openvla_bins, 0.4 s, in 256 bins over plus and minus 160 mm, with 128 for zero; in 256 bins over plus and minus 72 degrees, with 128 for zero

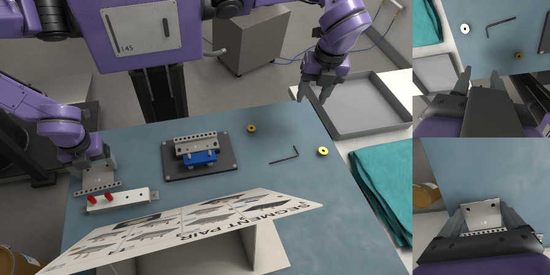R -301 87 711, 3 58 82, 96 -23 13, 82. L 275 -106 678, 2 58 82, -99 -12 11, 46. Base. Camera 1537, -2 -58 -81

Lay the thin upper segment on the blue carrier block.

133 109 101 127 113 107 195 128 128 128 128 128 128 125 128 128 128
